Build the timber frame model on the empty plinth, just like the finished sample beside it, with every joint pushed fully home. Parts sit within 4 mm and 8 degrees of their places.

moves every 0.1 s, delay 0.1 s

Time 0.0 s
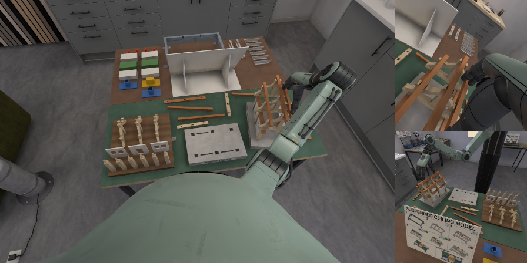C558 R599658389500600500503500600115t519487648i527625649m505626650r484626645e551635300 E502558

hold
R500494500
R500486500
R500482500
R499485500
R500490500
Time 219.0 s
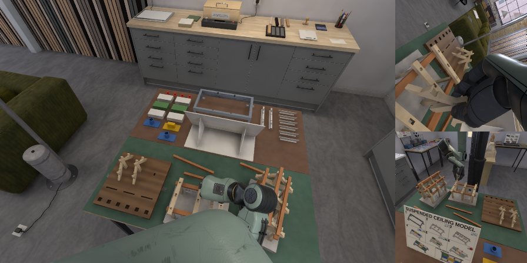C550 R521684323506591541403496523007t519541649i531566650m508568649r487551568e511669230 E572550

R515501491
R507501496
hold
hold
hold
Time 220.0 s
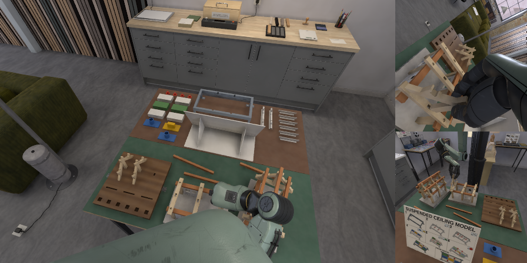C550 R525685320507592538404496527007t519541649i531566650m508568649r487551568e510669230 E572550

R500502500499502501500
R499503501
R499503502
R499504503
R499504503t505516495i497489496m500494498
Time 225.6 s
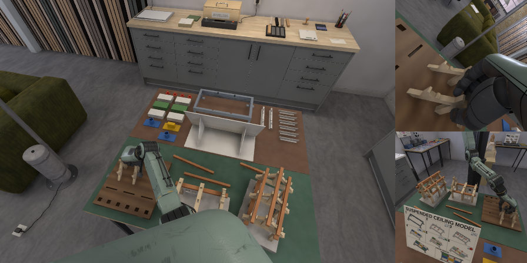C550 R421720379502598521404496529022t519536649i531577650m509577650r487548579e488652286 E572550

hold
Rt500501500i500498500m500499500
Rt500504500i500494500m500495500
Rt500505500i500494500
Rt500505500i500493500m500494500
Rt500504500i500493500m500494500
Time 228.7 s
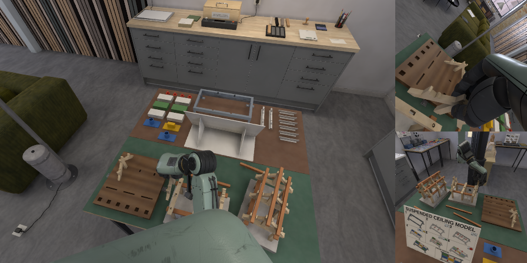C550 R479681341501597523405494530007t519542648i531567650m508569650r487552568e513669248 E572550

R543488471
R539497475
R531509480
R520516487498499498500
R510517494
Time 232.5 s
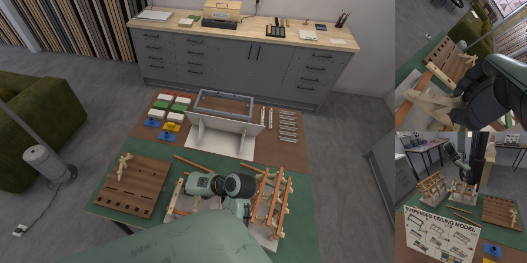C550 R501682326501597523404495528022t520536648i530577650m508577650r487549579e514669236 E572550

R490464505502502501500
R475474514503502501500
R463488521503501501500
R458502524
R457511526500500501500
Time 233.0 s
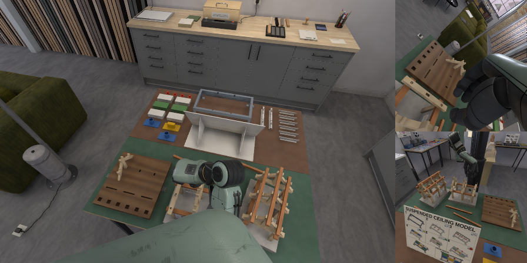C550 R487673335501597526405493531022t520536648i530576650m508577650r487549579e514669246 E572550

R457514525
R457514525500500501500
R457515525500499500500
R457515525500499500500
R457515525
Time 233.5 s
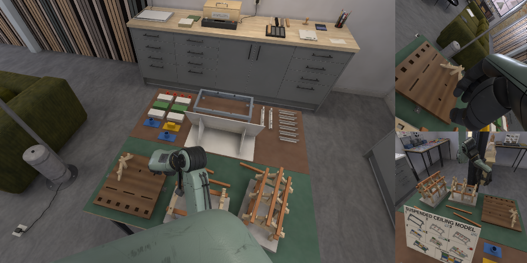C550 R460682350502597524405494530022t520536648i530577650m508577650r487549579e509667257 E572550

R457515525500500501500
R457515525
R457515525500499501500
R457515525
R457515525
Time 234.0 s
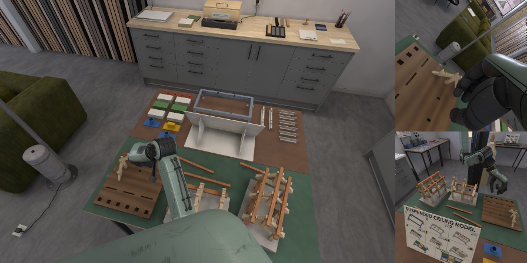C550 R438689362502597523405495530022t520536648i530576650m508577650r487549579e499662270 E572550

R457515524
R458515524500499500500
R458514525
R459514524
R462515522500500501500
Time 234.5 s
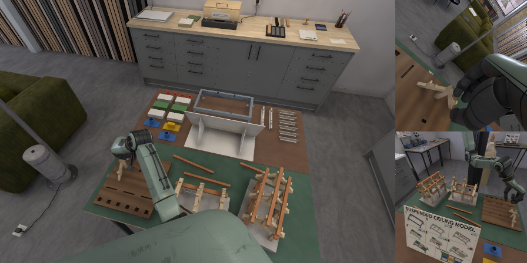C550 R415697376502598521404496529022t520536648i530577650m508577650r487549579e486652285 E572550

R466516520
R473519516
R479523512
R487527507
R495530503
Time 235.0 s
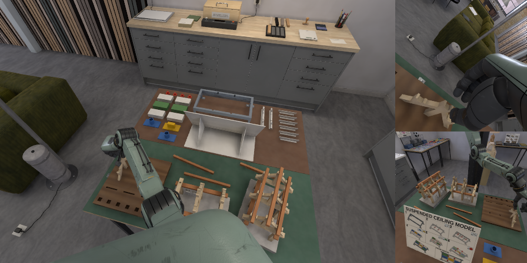C550 R401708384502598521404496529022t520536648i530577650m508577650r487549579e475640296 E572550

R500529500
R502524499500499500500
R502518500
R502513500
R501507500
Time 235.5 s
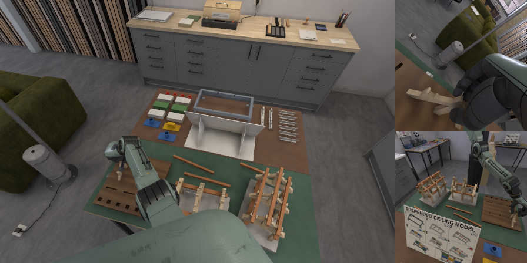C550 R401720384502598521404496528022t520536648i530577650m508577650r487549579e473635299 E572550

hold
hold
Ri501498499m500499499
Rt500503500i501495499m500495499
Rt500504500i500495500m500495500
Rt500504500m500496500
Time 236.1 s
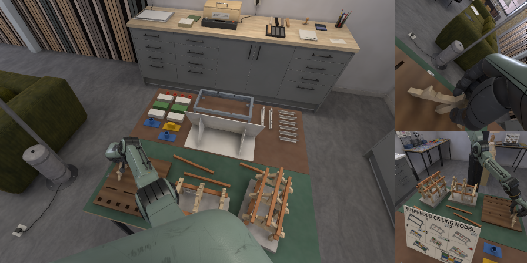C550 R401721384502598521404496528017t520537648i531573650m508574649r487549579e473635300 E572550

Rt500504500i500496500m500496500
Rt500504500i500495500m500495500
Rt500501500i500495500
Ri500499500m500499500
Rt500508498i499498499m500498499r500500499
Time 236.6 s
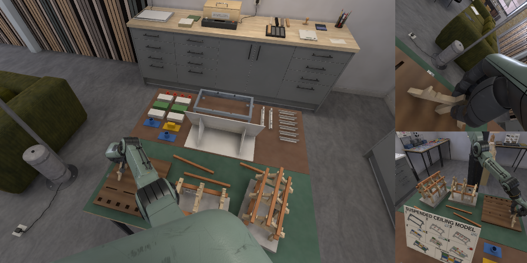C550 R401720384502598521404496528010t520539649i531567650m508569650r487549579e473635300 E572550

Rt501514496i499496498m500496497r500500496
Rt501517494i499494497m499493496
R500495500t501515495i499493497r500500496
R500488500m499492497r500500497
R503482497i498492498r500500497
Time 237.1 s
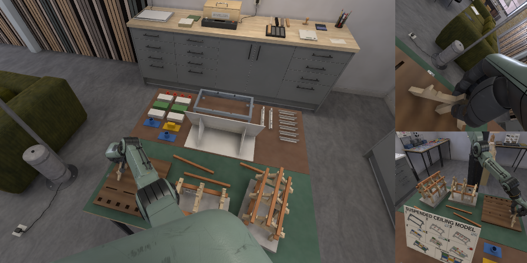C550 R401718384502598521404496528007t520543648i531568650m508569650r487549574e474637298 E572550

R508479494r500501497
R515480490
R521482486i499492497r500501497
R524485483
R527485481r500501497
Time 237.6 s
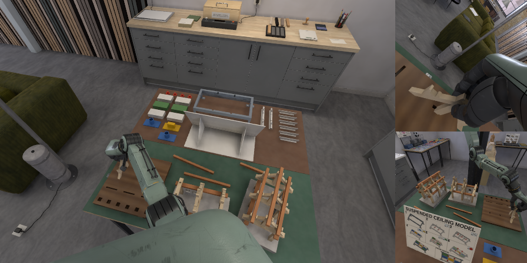C550 R408709379501598521404495528007t520542648i531568650m508568650r487550570e483649288 E572550

R531485479
R535485476
R539484473
R542483472
R542482471
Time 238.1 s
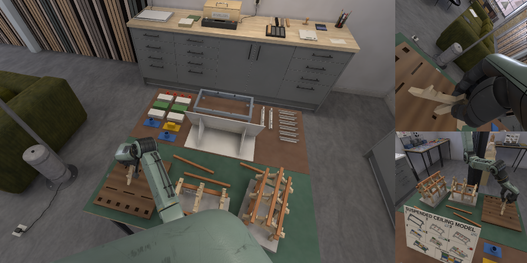C550 R427700366501598522404495528007t520542648i531568650m508568650r487551568e496661272 E572550

R542482471
R542483471
R542483472499501499500
R542482472
R542482471
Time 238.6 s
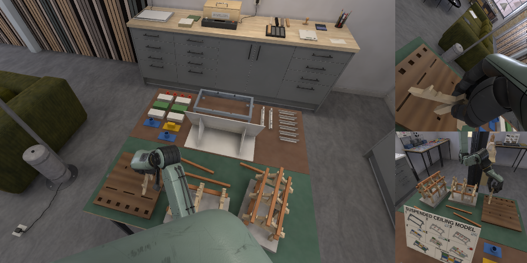C550 R453688348501598522404494529007t520542648i531568650m508568650r487551568e507667256 E572550

R542483471
R541485472
R537491475
R531497479
R520504487
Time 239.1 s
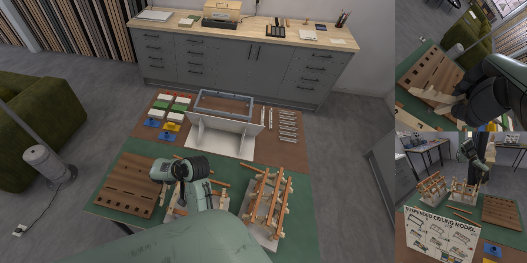C550 R472682335501598522404494529007t520542648i531568650m508568650r487551568e512669244 E572550

R510509494
R503508498
hold
hold
hold
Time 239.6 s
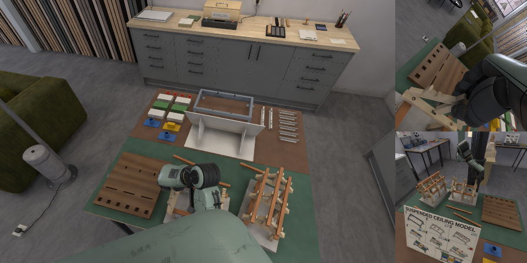C550 R477684332502598521404495529007t520542648i531568650m508568650r487551568e513669241 E572550

R501501499500499500500
R502502499500498501500
R502503499500498501500
R501504500500498501500
R500504501
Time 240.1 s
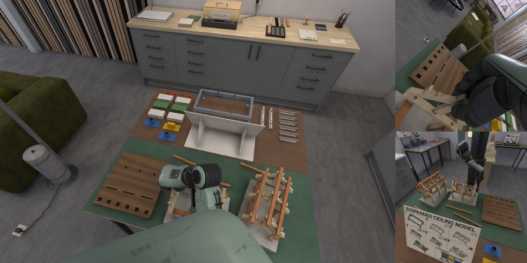C550 R477686332500598521404494526007t520542648i531568650m508568650r487551568e513669240 E572550

R499503502
R499503502
R499504501
R499506500
R500506499
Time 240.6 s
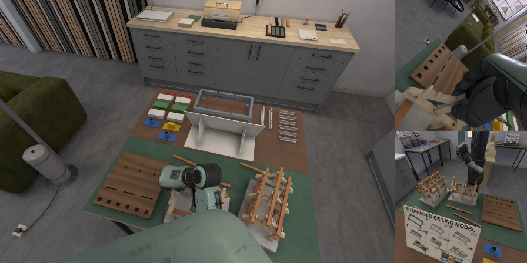C550 R477688333500598521404494526007t520542648i531568650m508568650r487551568e513669240 E572550

R500506499
R500505500
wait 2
Rt500507498i499496498m500496498
Rt501500500i500500501m500499500
Rt500499500i500501500m500501500
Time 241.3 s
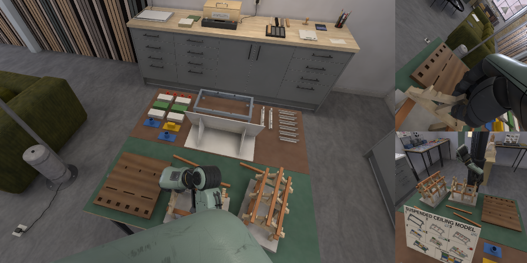C550 R477690333500598521404494526009t520541649i531568651m508569650r487551568e513669239 E572550

hold
Ri500501500m500501500
Rt500499500i500502500m500502500
Rt500495500i500505500m500506500r500500501
Rt500494500i500507500m500506500r500498506
Rt500497500r500499506
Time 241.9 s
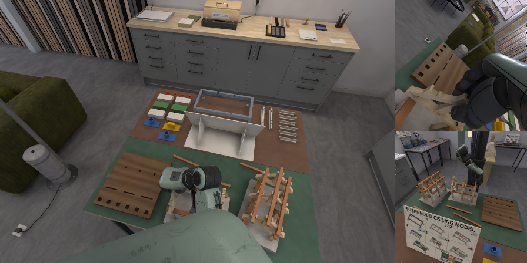C550 R477690333500598521404494526017t519537649i531572650m508574650r487551568e513669239 E572550

Rr500499507
R500495500t500501500r500499506
R500487500r500499505
R500475501
R501464503500502500500
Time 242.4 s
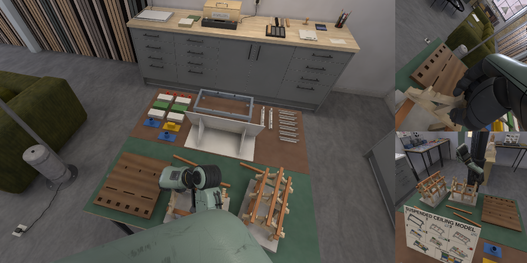C550 R477684333499598521404494526022t519536649i531577650m508576650r487548579e513669242 E572550

R501466508500507500500r500500501
R502478516499513501500
R502494521498516501500
R502509522498517501500
R503517522499518501500
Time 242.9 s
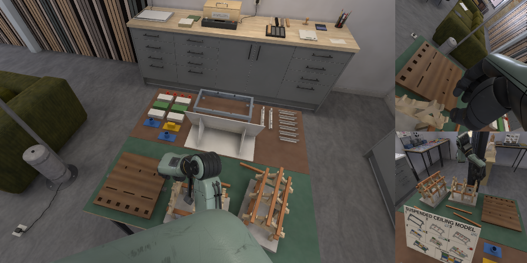C550 R478675340503598519411494545022t519536648i531577650m508576650r487548580e512668249 E572550

R503519521500518501500
R502520521500517501500
R503520522499517500500
R503520523499518500500
R503520522500518501500
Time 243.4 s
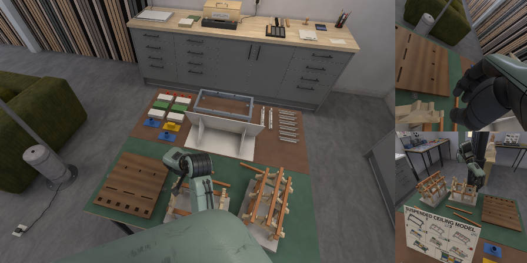C550 R479687354507599514434495575022t519536648i531577650m508576650r487548580e511668250 E572550

R503520522500518501500
R503520521500517501500
R503520521500517500500
R503520522500518500500
R502520523500518501500
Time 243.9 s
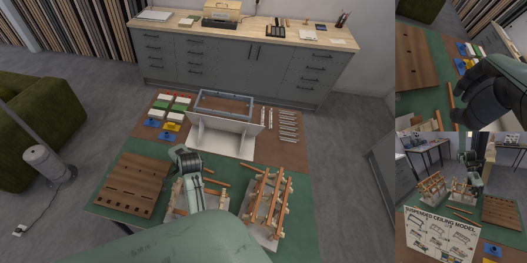C550 R481697365509599509460495591022t519536648i531577650m508576650r487548580e509667255 E572550

R503520522499518501500
R503520522499517500500
R503520522500517500500
R503520521500518500500
R503520521499518501500
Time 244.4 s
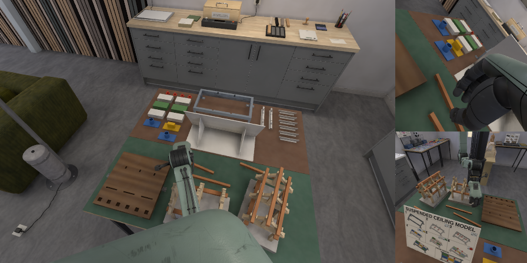C550 R482708377510599503493498600022t519536648i531577650m508576650r487548580e505665264 E572550

R503520522499517501500
R503520522500517500500
R503520522500517500500
R504520522499517500500
R503518520499516500500
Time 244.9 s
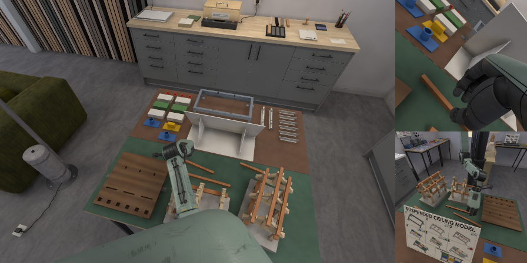C550 R484719389509600497526500596022t519536648i531577650m508576650r487548580e500658279 E572550

R502515517500514501500
R502512512500511501500
R502508507500507500500
R501504504500504500500
hold
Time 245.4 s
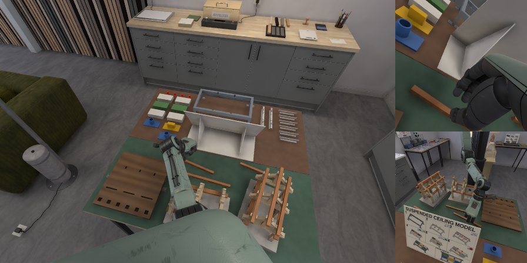C550 R485726396507600494546502589022t519536648i531577650m508576650r487548580e496652290 E572550

hold
hold
R500507499
R500515499500499499500
R501520498
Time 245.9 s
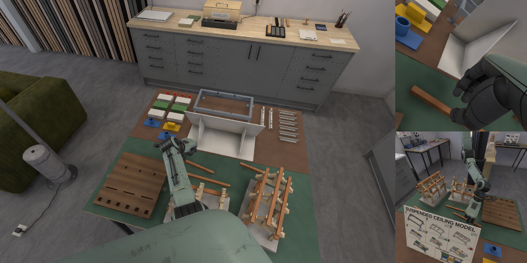C550 R485729396507600494546502589022t519536648i531577650m508576650r487548580e496651291 E572550

R501521499
R500517499
R500513499
R500510499
R500507500
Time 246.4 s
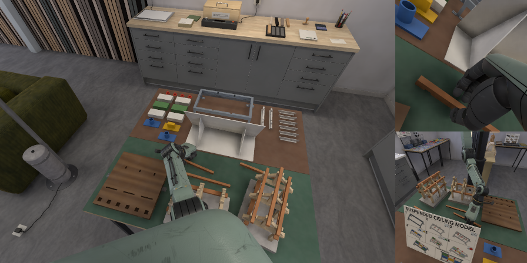C550 R485738395508600494546502589022t519536648i531577650m508576650r487548580e495649293 E572550

hold
hold
hold
Rt500503500i500496500m500496500
Rt500504500i500494500m500495500
Rt500504500i500494500m500495500
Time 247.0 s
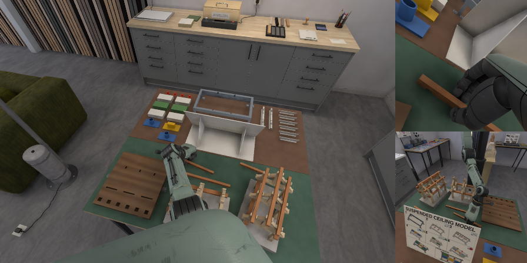C550 R485739396507600494546502589016t520538649i531573650m508573650r487548580e495649294 E572550

Rt500504500i500494500m500495500
Rt500504500i500494500m500495500
Rt500499500i500493500m500498500
Rt500504499i499497499m500498499r500500499
Rt501509497i499497498m500497498r500500497
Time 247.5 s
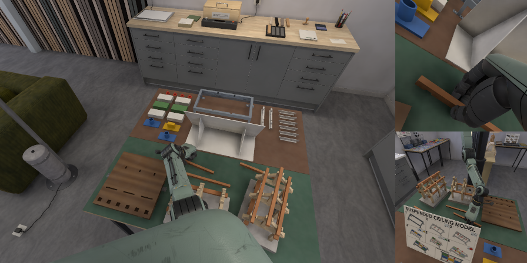C550 R485739396507600494546502589010t519539649i531566651m508569650r487548580e495649294 E572550

Rt501514496i498497497m500496497r500500496
Ri499496498r500500496
R500496500i499494498m500494498r500500496
R500490500i499493498r500500497
R500481500r500500497
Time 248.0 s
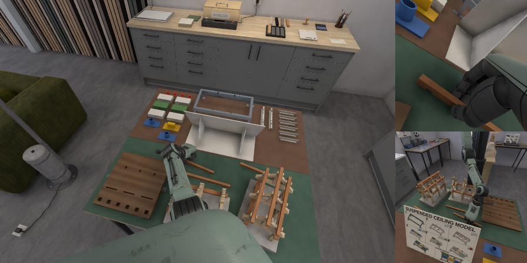C550 R485737396507600494546502589008t519542648i531568650m508569650r487548573e495650292 E572550

R500471499r500501497
R501464496
R501460493500499500500t502511497r500501497
R502460488
R503464482500498500500
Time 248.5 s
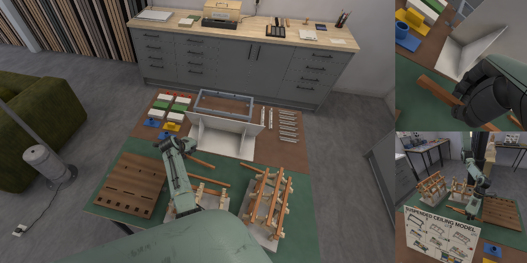C550 R486717392507600495545501589008t520542648i531568650m509569650r487550569e498655284 E572550

R504467477500497500500r500502499
R505469470500497499500
R506472464500496499500
R507474459500496499500
R507474457500496499500
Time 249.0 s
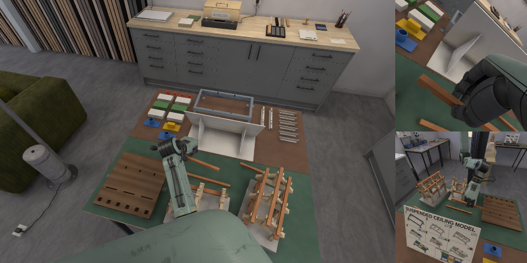C550 R489700375508600498539499592008t520542648i531568650m509569650r487551568e503664267 E572550

R507474457500496500500
R507475457499495500500
R507475457499495499500
R507476457500496499500
R506483460500496499500
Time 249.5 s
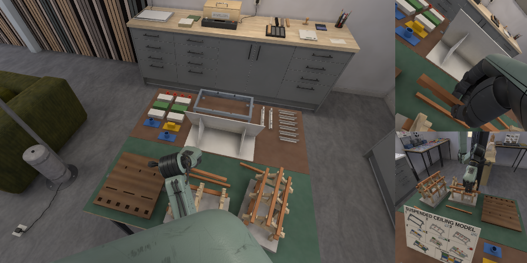C550 R493686351509600501531497595008t520542648i531568650m509568650r487551568e509668248 E572550

R505493466499496499500
R504502478499498500500
R502509491
R500510498
hold
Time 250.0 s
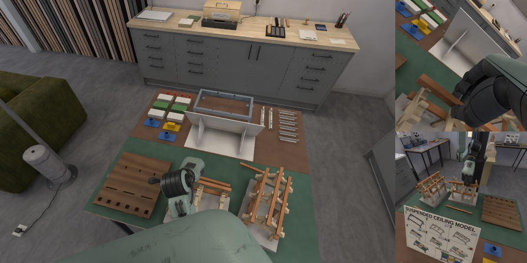C550 R494687341509600501528497596008t520542648i531568650m509568650r487551568e512669238 E572550

hold
hold
hold
R500502499499500499500
R500503499497500497500
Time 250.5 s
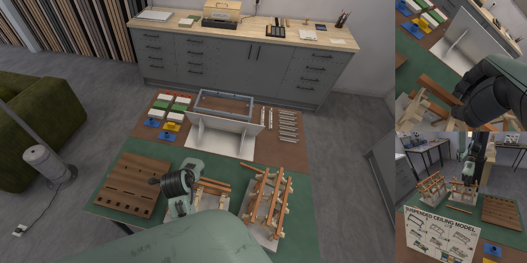C550 R494687341509600500528497596008t520542648i531568650m509568650r487551568e512669239 E572550

R500504499497500497500
R501504499498500498500
R501504500
R501504502
R501504502
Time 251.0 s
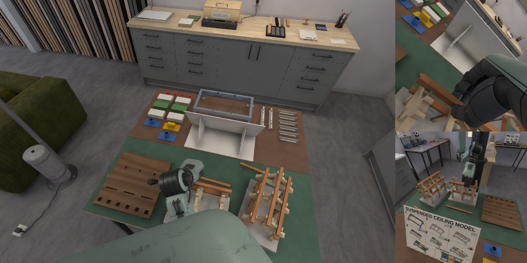C550 R495690341513599497528500596008t520542648i531568650m509568650r487551568e511669240 E572550

R500505501
R500507500
R500508500
R500507500
R500505500
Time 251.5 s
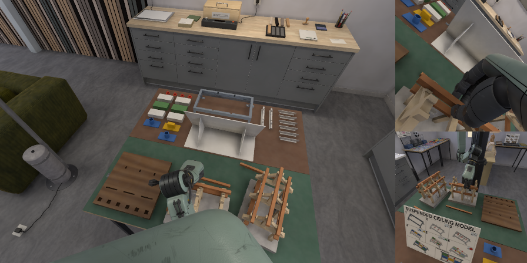C550 R495694341513599497528500596008t520542648i531568650m509568650r487551568e512669239 E572550

R500503499
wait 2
Rt501509498i499496499m499496498
Rt500503499i500499499m500499499
Rt500499500i500501500m500501500
hold
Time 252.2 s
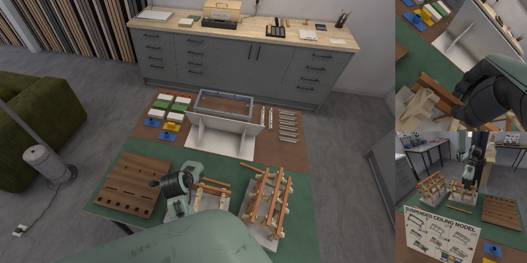C550 R495694341513599497528499596009t519541649i531569650m508569650r487551568e512669238 E572550

Rt500499500i500501500m500501500
Rt500499500m500501500
Rt500497500i500503500m500503500
Rt500494500i500507500m500507500r500499503
Rt500496500m500506500r500498507
Rt500499500m500503500r500497508
